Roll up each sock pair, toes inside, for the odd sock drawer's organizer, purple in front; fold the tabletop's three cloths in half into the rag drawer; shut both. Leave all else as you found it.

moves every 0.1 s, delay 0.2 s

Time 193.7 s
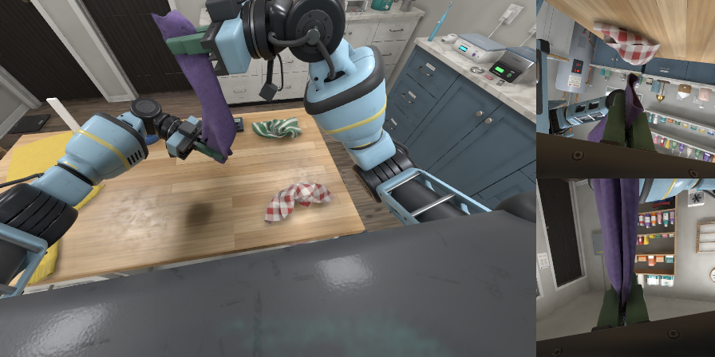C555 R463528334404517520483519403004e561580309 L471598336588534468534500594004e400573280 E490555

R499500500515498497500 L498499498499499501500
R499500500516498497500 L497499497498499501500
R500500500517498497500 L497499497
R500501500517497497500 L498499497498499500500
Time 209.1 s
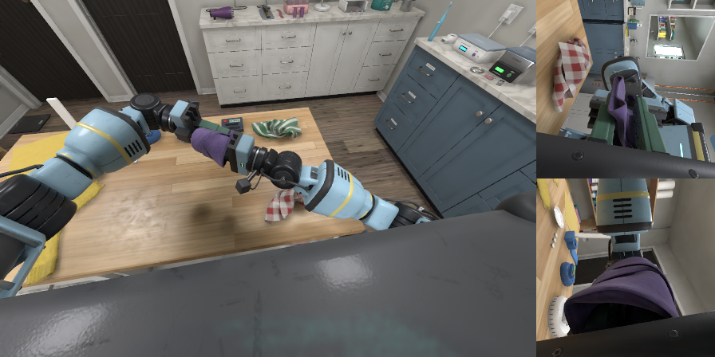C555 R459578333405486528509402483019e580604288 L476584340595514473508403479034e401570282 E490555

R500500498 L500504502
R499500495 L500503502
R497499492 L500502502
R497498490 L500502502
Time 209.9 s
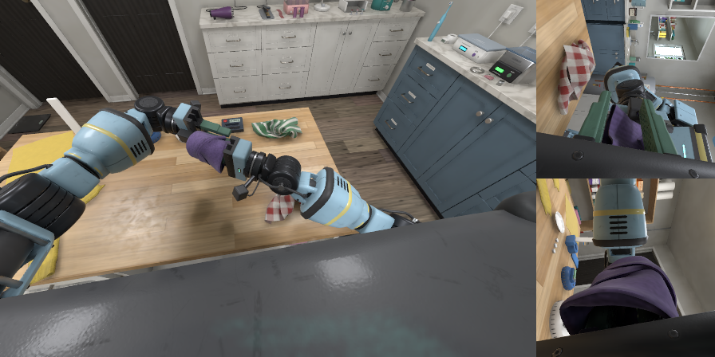C555 R458578327405486528510402483020e577609282 L476587342595514473508403479035e404570283 E490555

R497498491 L501502502
R499499494 L501502502
L500501501
hold
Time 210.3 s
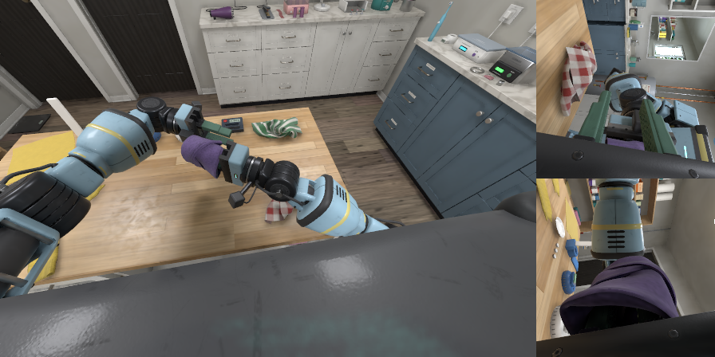C555 R457577324405486528509402483020e575612279 L477588343595514473508403479035e406570284 E490555

hold
hold
hold
hold
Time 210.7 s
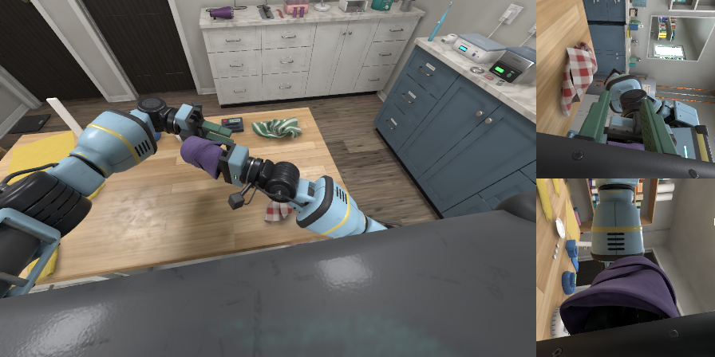C555 R457577323405486528510402483020e574612278 L476588343595514473508403479035e406570284 E490555

hold
L500498500502501500500
L499495499505502500503
L499491499510503500500
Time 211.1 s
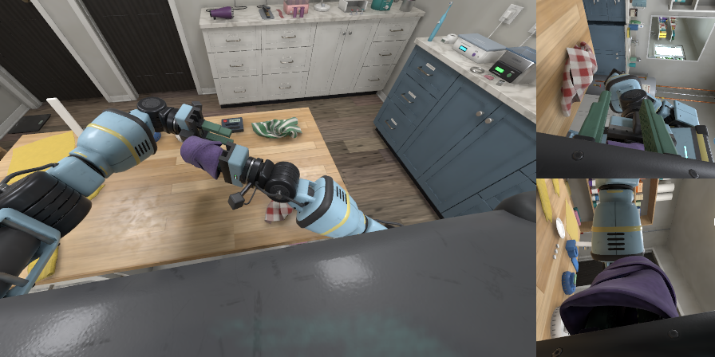C555 R457577323405486528510402483020e574612278 L476588343595514472508403478035e406570284 E490555

L499488499514503500504
L499486499517504500500
L499486498517504501500
L499486498517505501500
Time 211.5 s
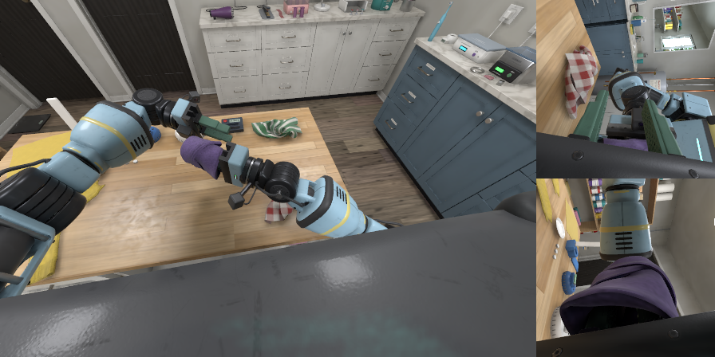C555 R457577323405486528510402483020e574612278 L476583343594520471507409459041e405567284 E490555

L499485499518505500505e494488501
L499485499517504500500
L498485499517504500500
L498485499518505500500
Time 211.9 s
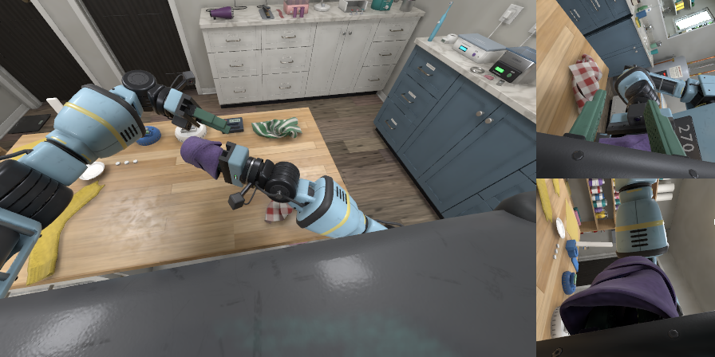C555 R457577323405486528509402483020e574612278 L475577342592528471504423437046e402563284 E490555

L498485499518505500505
L499487499517505500500
L498490499516506500500
L497492498515508500500
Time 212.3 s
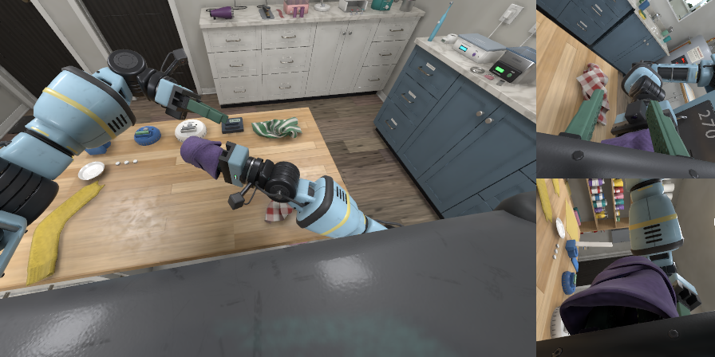C555 R457577323405486528510402483020e574612278 L475571342590535473499440420051e400560284 E490555

L497494497515509500505
L497496496515510500500
L497497497515511500500
L496497497514511500500
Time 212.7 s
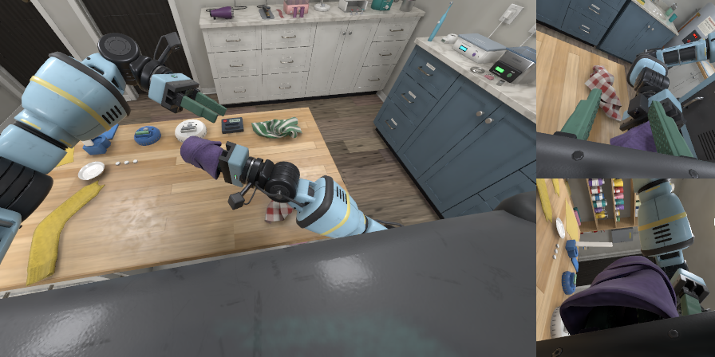C555 R457577323405486528510402483020e574612278 L474568341586541471489460409056e400557285 E490555

L496497497514510500505e500492502
L496497497515510500500e499492501
L496497496515510500500e500493501
L496496497515510500500e500494501
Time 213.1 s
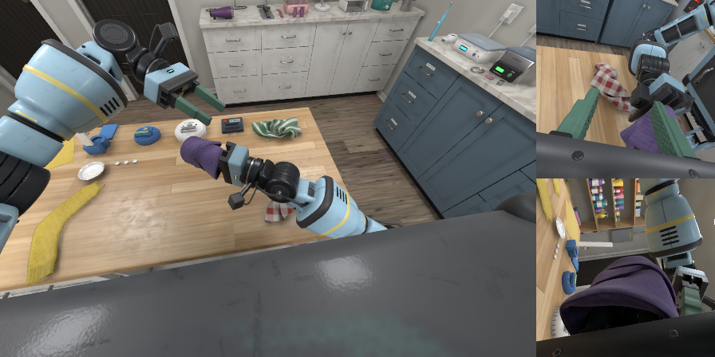C555 R457577323405486528509402483020e574612278 L472567339581549468472484405061e401554286 E490555

L496497498515511500505
L496498497514511500500
L496496497514510500500
L496497497515510500500
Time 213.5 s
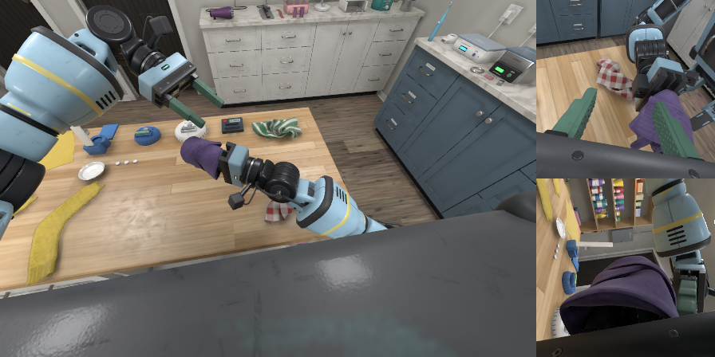C555 R457577323405486528509402483020e574612278 L470565338576556467457505410066e401552286 E490555

L496497498515510500504
L496497498515510500500
L496497498514511500503
L496497498514511500500
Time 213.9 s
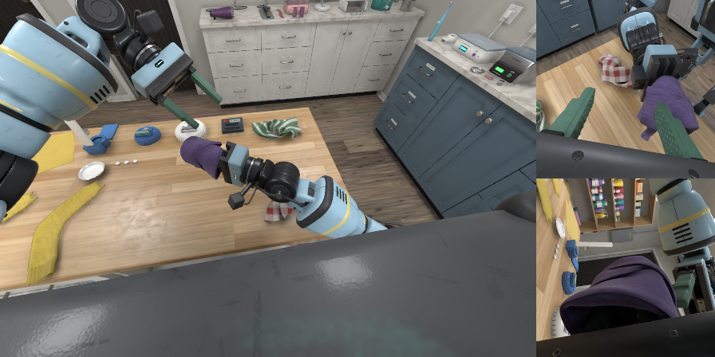C555 R457577323405486528510402483020e574612278 L468564337571563470444525421070e400550286 E490555

L497497498515510500500
L497497498515510500500
L496496498514510500505
L496496498514510500500
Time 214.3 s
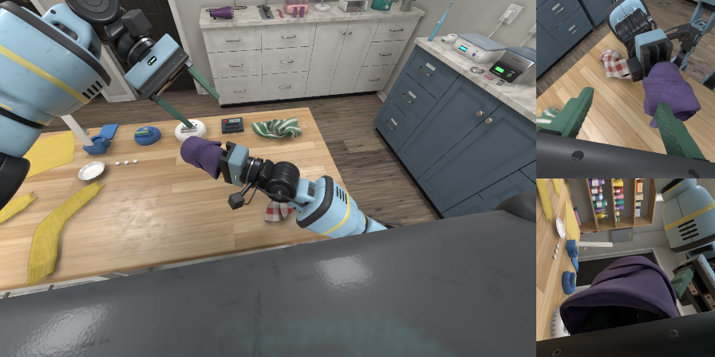C555 R457577323405486528510402483020e574612278 L467563336567570473433541438073e398549285 E490555

L496497498515511500500
L497497498515511500500e494495497
L497497498514511500504
L497498497512512501500
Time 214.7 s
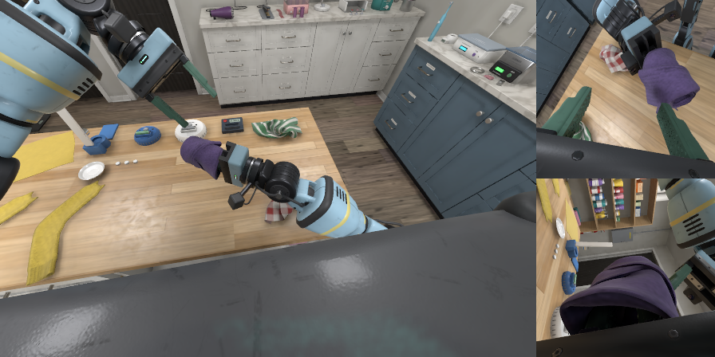C555 R457577323405486528510402483020e574612278 L465561336563574478425551457078e397549284 E490555

L497499497511513502500
L498499496510515502500
L498500495509516502504
L498500495509515503500
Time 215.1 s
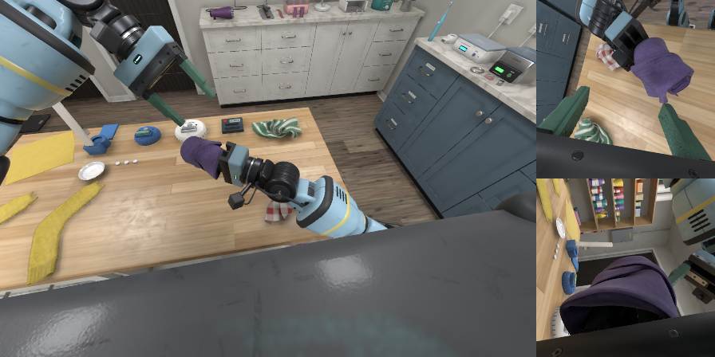C555 R457577323405486528509402483020e574612278 L464560334557579481418556485082e396547284 E490555

L498500495509515503500
L498500495508516503500
L498500496508515503500
L498500498505509502500
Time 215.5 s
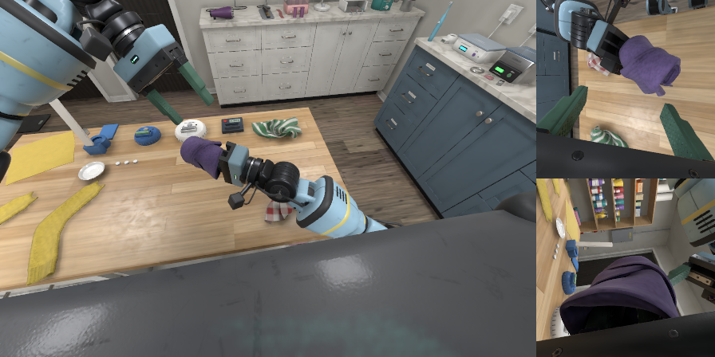C555 R457577323405486528510402483020e574612278 L463561332551584479416553509086e397546284 E490555

L499500499502503501503
L500500500500500500500
hold
hold
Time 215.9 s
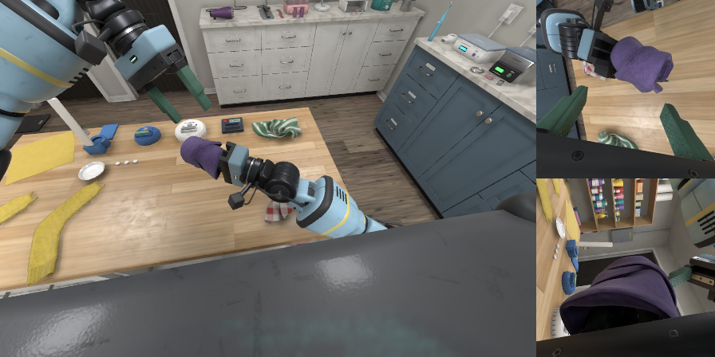C555 R457577323405486528510402483020e574612278 L463560331546586479416550522086e397545285 E490555

hold
hold
hold
L499500498504506501500e497492499
L498500496508513503503e495486498
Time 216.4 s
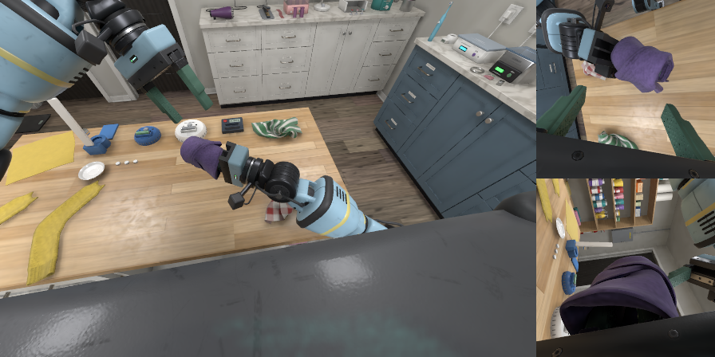C555 R457577323405486528510402483020e574612278 L463560331546586479416550522089e397545285 E490555

L498500496509515503500e497488498
L498500496509515503500e498491498
L497499496509516503500e498491498
L497501496509516503504e497491498
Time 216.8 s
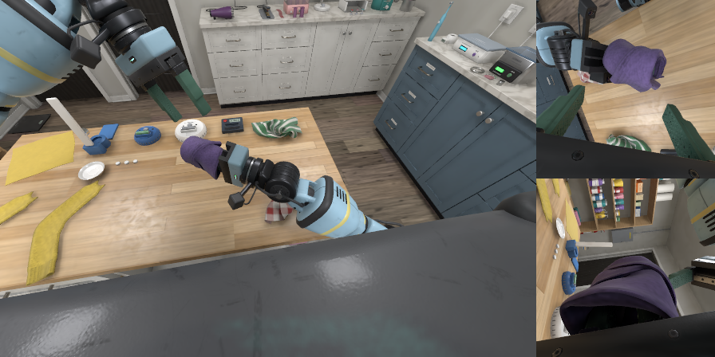C555 R457577323405486528510402483020e574612278 L462560330539590481421543544092e396540284 E490555

L497500496509516503500e497493498
L498499496509515503500e498494499
L499500497508515503500e497492498
L498500497508515503504e495489496
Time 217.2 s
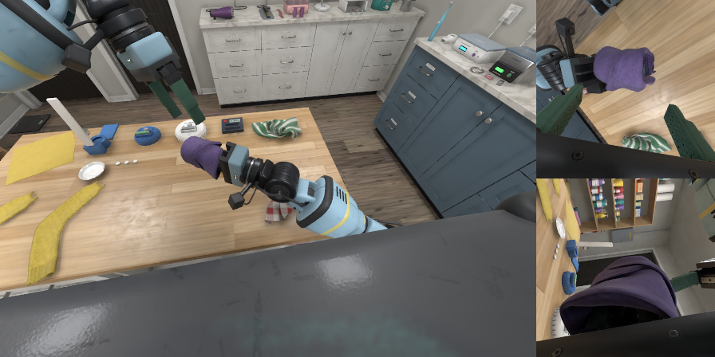C555 R457577323405486528509402483020e574612278 L461560328531594486433532567096e395537283 E490555

L498499496509516503500
L498500497508516503500
L499501497507516503500
L500502497505516504500e501496500
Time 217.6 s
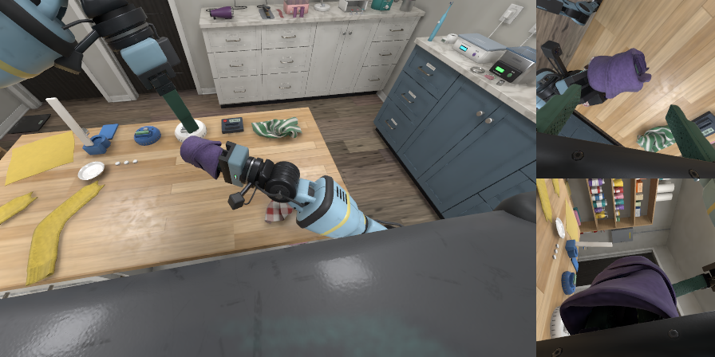C555 R457577323405486528510402483020e574612278 L460560326524597491450520584100e393534282 E490555

L500503498504516505500e502490500
L500503498504517505500e503487500
L500503497503517505500
L500503497503517505500
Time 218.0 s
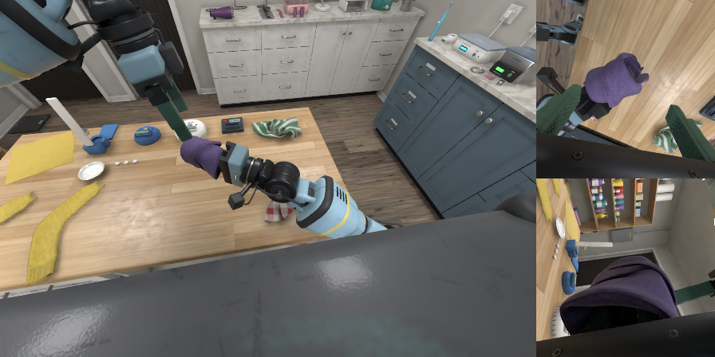C555 R457577323405486528510402483020e574612278 L460561325517598493469512594100e394532282 E490555

L500504498503517505500e502493500
L500503498503517505500e503485499
L500503498503516505500
L500503498504516505500
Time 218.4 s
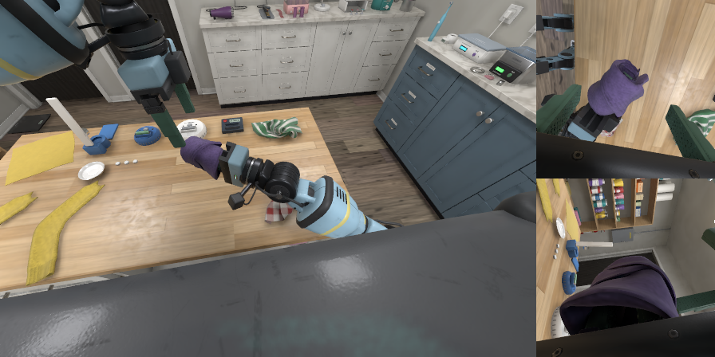C555 R457577323405486528510402483020e574612278 L460563324507600495497505600100e396527282 E490555

L500503499503516505500
L500502499503515505500e503492500
L500502499502511504500e501488498
L500501499502507502500
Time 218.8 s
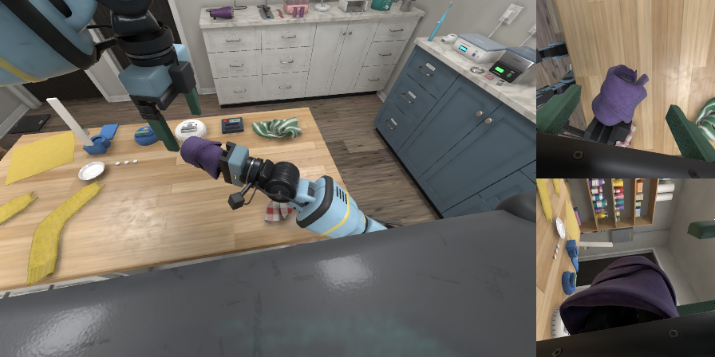C555 R457577323405486528509402483020e574612278 L460564324498600499521501598100e397525283 E490555

L500501499501504501500
Le500497499
hold
hold
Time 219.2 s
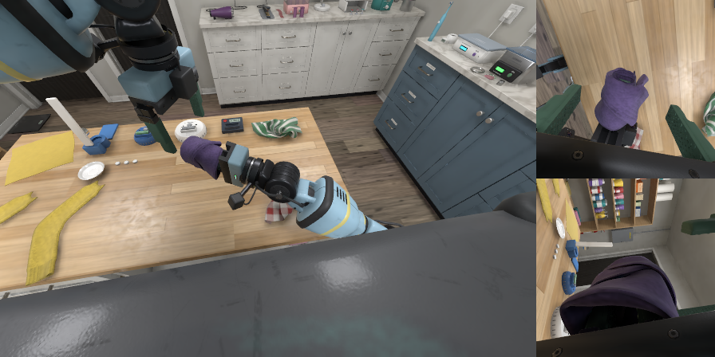C555 R457577323405486528510402483020e574612278 L460564323496600501528500596100e397523282 E490555

L501505500501499502497
L501510500501499505500
L501515499502500507494
R500500500 L500518499502500507493
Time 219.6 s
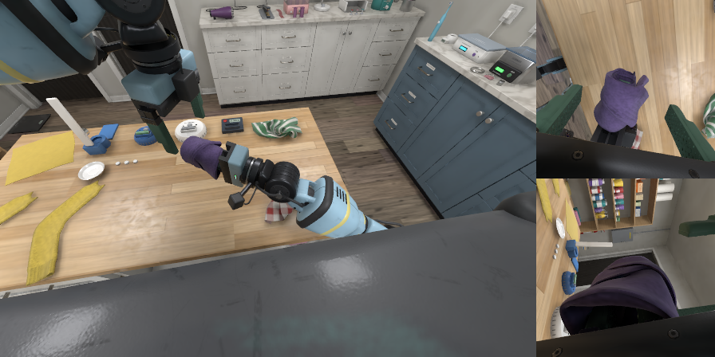C555 R457577323405486528509402483020e574612278 L460567323493600502527500596097e398523283 E490555

L499519500
L498519501
L497520501
R500500500500500500490 L497520500500500500497e496507499
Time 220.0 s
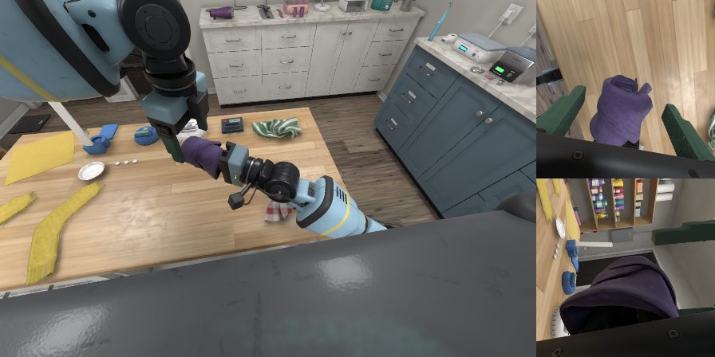C555 R457577323405486528509402483020e574612278 L460575323487599504527500596090e399526284 E490555

R500500500 L497519500
L497518501
L498517501
L498512500
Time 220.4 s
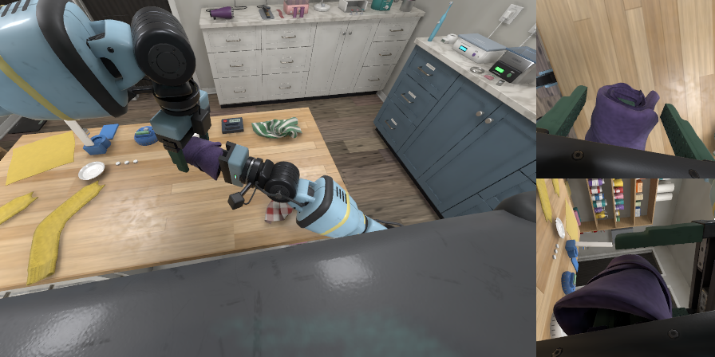C555 R457577323405486528510402483009e574612278 L458583323487599504527500596087e398530284 E490555

L499507500
hold
hold
hold
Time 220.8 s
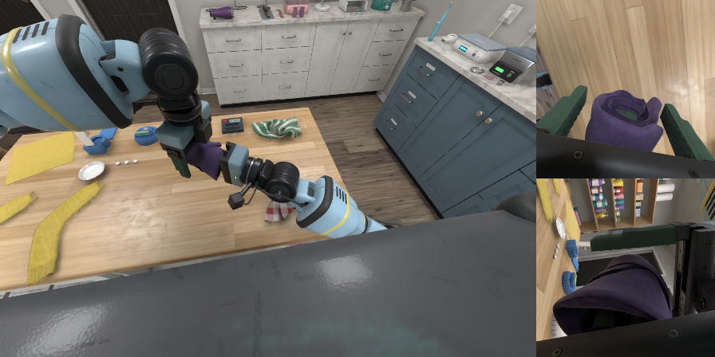C555 R457577323405486528509402483009e574612278 L458587323487599504527500596087e397531284 E490555

L500500500500500500483
hold
hold
hold
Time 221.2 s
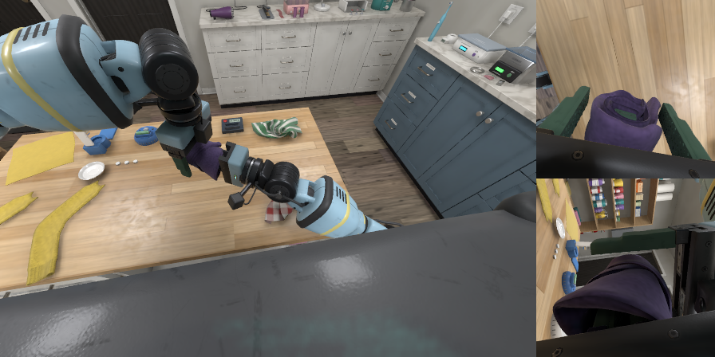C555 R457577323405486528509402483009e574612278 L458587323487599504527500596070e397531284 E490555

L500500500500500500486
hold
hold
hold
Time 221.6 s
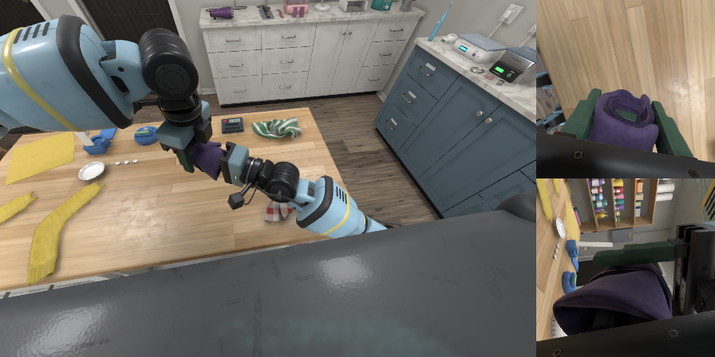C555 R457577323405486528509402483009e574612278 L458587323487599504527500596056e397531284 E490555

L500499500500500500490
L500499500500500500490
L500500500
hold
hold
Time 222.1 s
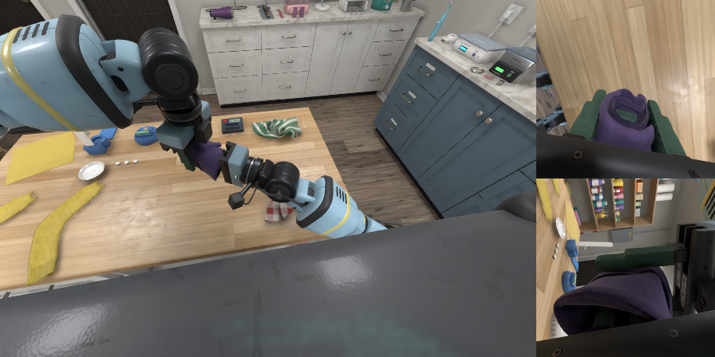C555 R457577323405486528510402483009e574612278 L458587323487599504527500596046e397531284 E490555

hold
L500500500500500500497
L500500500500500500509
L500500500500500500497
hold
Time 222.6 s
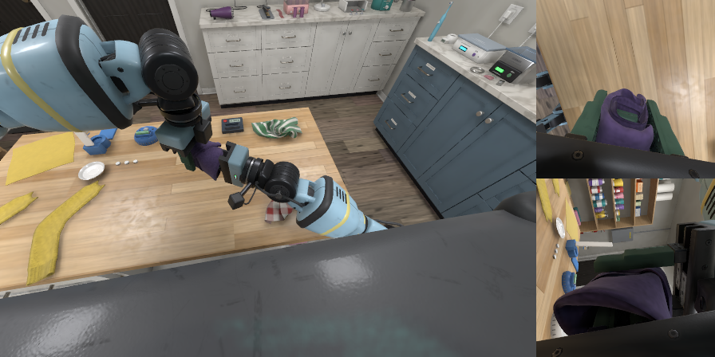C555 R457577323405486528510402483009e574612278 L458587323487599504527500596045e397531284 E490555

hold
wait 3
R502500499
R504501498
R507501498
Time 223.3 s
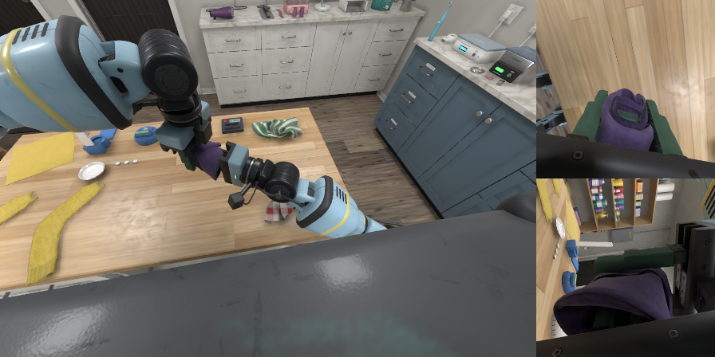C555 R457577323405486528510402483009e574612278 L458587323487599504527500596042e397531284 E490555

R508501497
R509501497 L500499501
R508501498 L500500501500500500497
R507501498 L500500500500500500496
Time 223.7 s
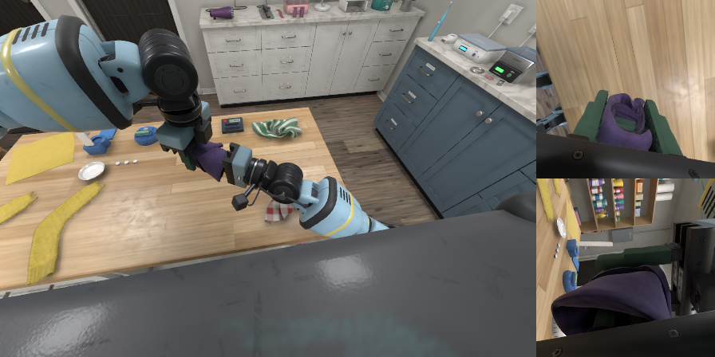C555 R459577322405486528509402483009e578613277 L458587323487599504527500596041e397531284 E490555

R506501498
L500500501500500500497
hold
L500500500500500500497
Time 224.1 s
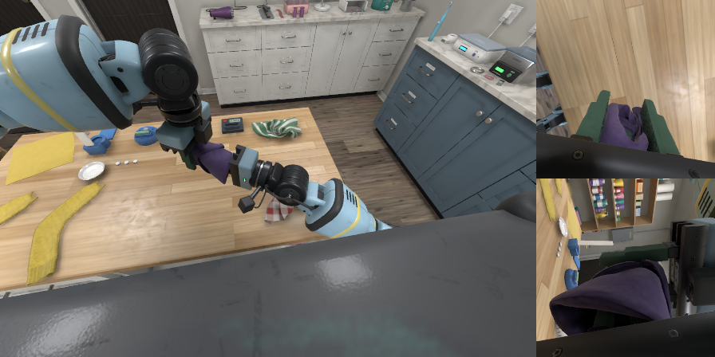C555 R462578322405486528509402483009e580612276 L458587323487599504527500596037e397531284 E490555

hold
L500500500500500500497
hold
hold
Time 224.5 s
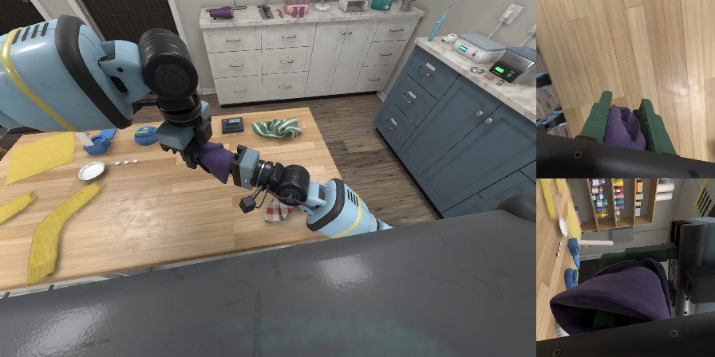C555 R462578322405486528509402483009e580612276 L458587323487599504527500596032e397531284 E490555

hold
hold
L501500501500500500494
hold
L501500501500500500494
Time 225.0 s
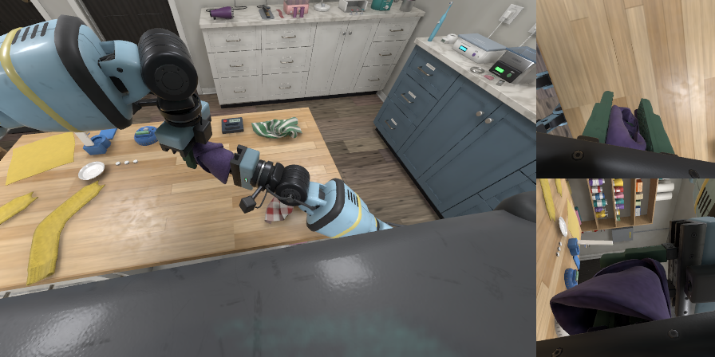C555 R462578322405486528509402483009e580612276 L458587323487599504528500596025e397531284 E490555

hold
L501500500500500500494
hold
L501500500500500500495
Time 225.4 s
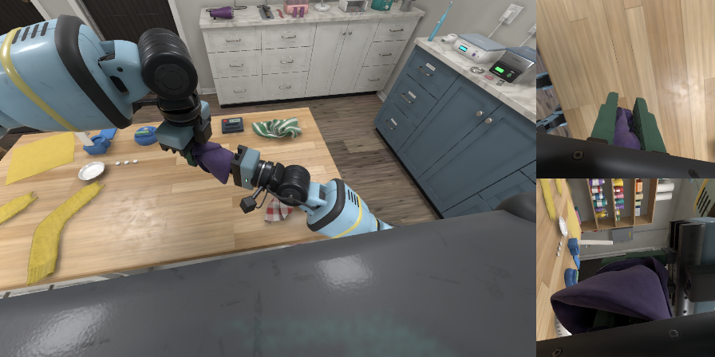C555 R463578322405486528509402483009e580612276 L458587323487599504528500596014e397531284 E490555

hold
L502500500500500500497
hold
L501500500500500500497
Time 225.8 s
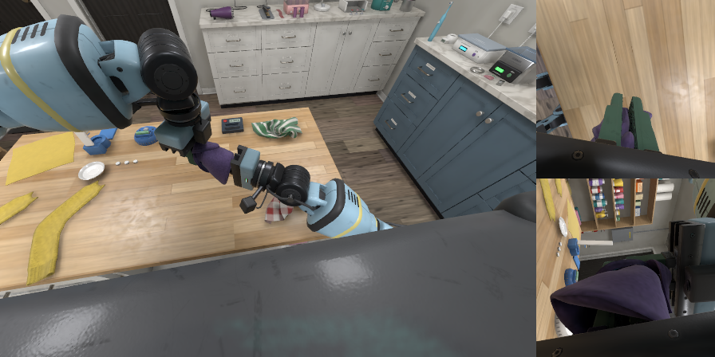C555 R463578322405486528509402483009e580612276 L457587323486599504528500596007e397531284 E490555

hold
hold
R499500500500500500504 L502500500500499500504
hold
hold
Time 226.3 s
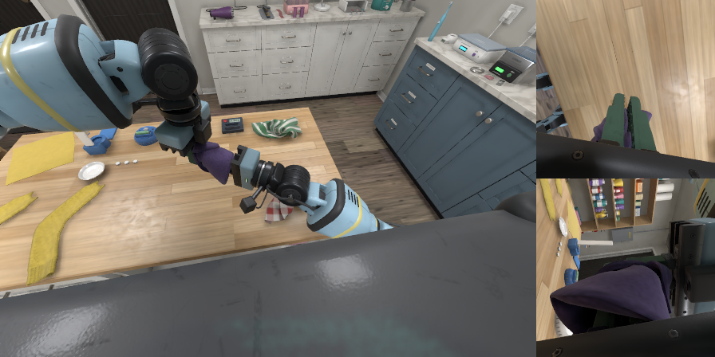C555 R463578322405486528509402483012e581612276 L458587324486599504528500596006e397531284 E490555

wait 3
R500500499
R502500498
R504500498
R506501499
R506501499
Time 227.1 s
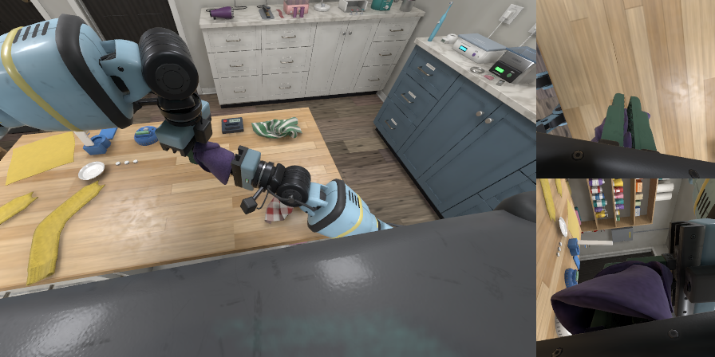C555 R463578321405486528510402483013e582612276 L458587323486599504527500596006e397531284 E490555

R505501499
hold
hold
hold
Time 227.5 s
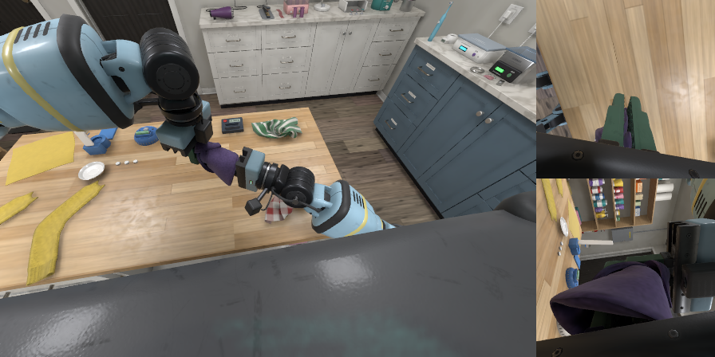C555 R466578321405486528510402483013e584612275 L458587323486599504527500596006e397531284 E490555

R497500501
R495499501
R493499501
R494499502
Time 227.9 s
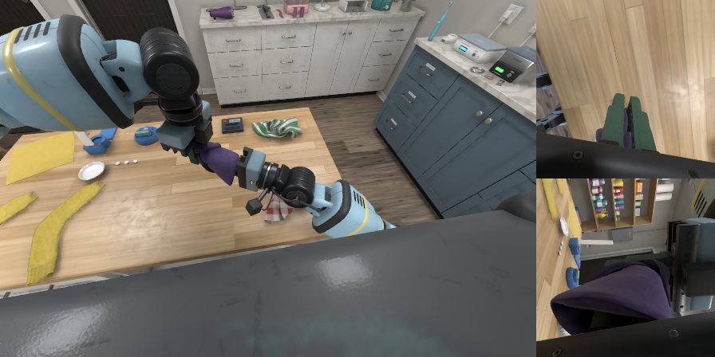C555 R465578321405486528510402483013e583612276 L458587323486599504527500596006e397531284 E490555

R496499502
hold
R499500500
hold
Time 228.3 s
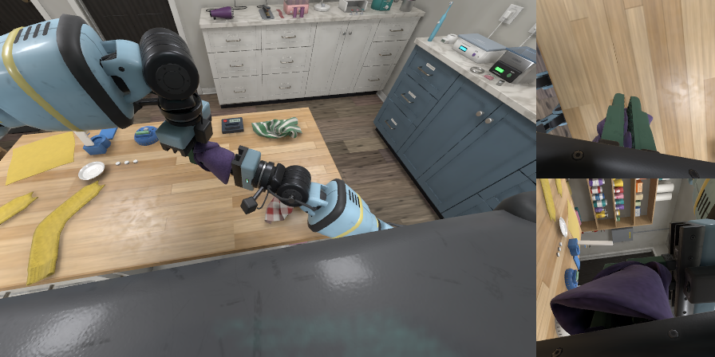C555 R463578321405486528509402483013e581612276 L458587324486599504527500596006e397531284 E490555

L500500499500500500518
hold
hold
hold
L500500500500500500514
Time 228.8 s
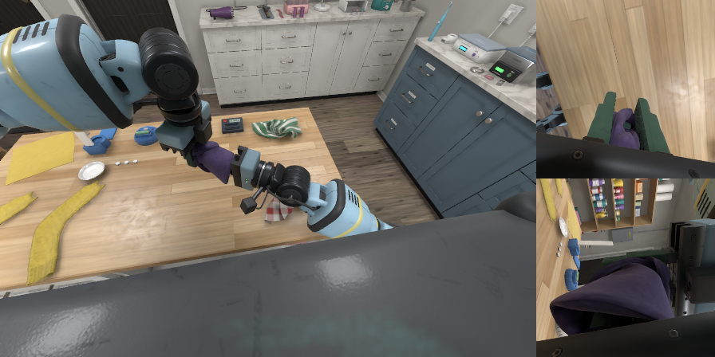C555 R463578321405486528509402483013e581612276 L458587323486599504527500596024e397531284 E490555

hold
R499500501 L500500500500500500505
R496499501
R493499502
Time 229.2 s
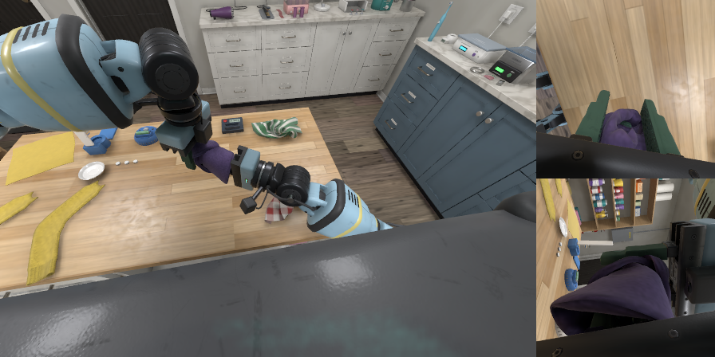C555 R463578322405486528509402483013e580612276 L458587323486599504527500596043e397531284 E490555

R492499502
R492499502 L500500500500500500504
R493499502
R493499502 L501500500500500500497
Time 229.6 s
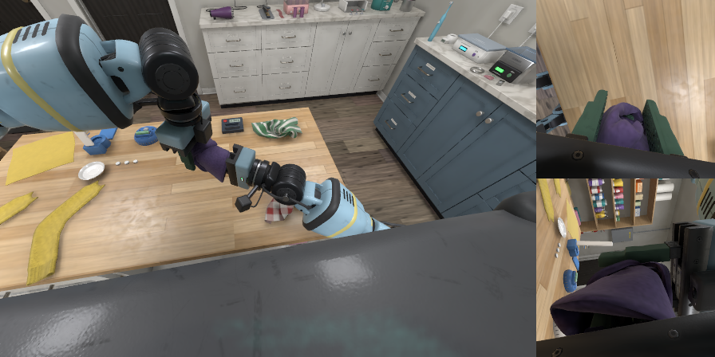C555 R459577322405486528510402483013e577613277 L458587323486599504527500596047e397531284 E490555

R493499502
R495500501
R497500500
hold
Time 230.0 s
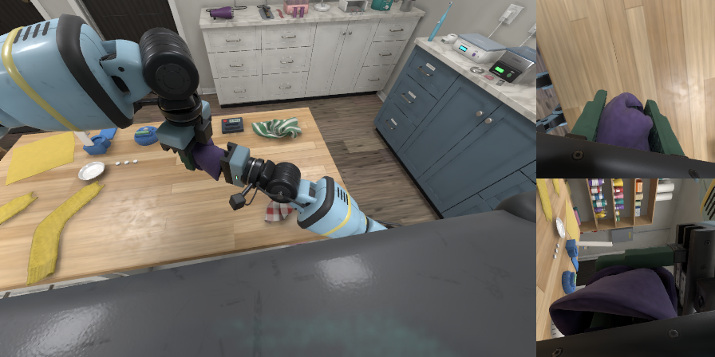C555 R457577323405486528510402483013e574613277 L458587323486599504527500596044e397531284 E490555

L500500500
L500500500500500500503
L500500500500500500497
L500500500500500500497
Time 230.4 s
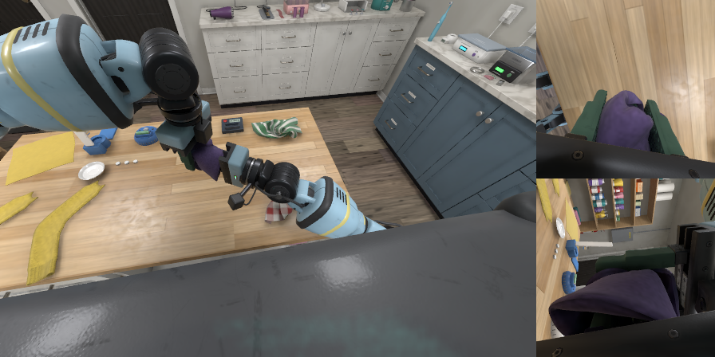C555 R457577323405486528510402483013e574613277 L458587323486599504527500596047e397531284 E490555

L500500500500500500497
L500500500500500500497
L500500500500500500497
hold
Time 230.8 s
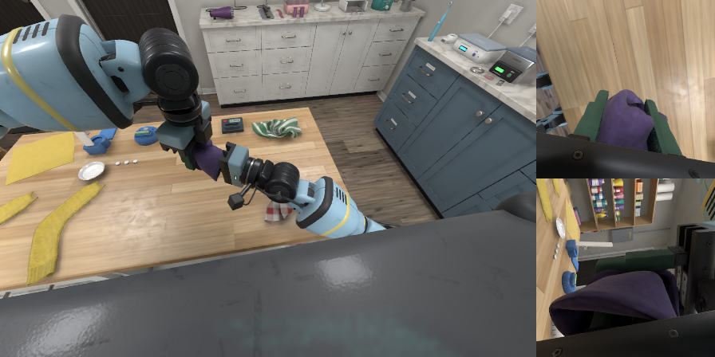C555 R457577323405486528510402483013e574613277 L458587323486599504527500596042e397531284 E490555

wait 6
R498500501
R496499501
R495499501
R494499501
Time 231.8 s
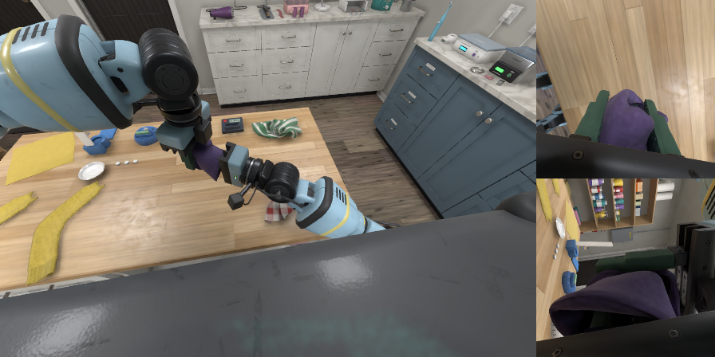C555 R456577323405486528510402483013e574613278 L458587323486599504527499596039e397531284 E490555

R493499502
R492499502
R492499502
R493499501
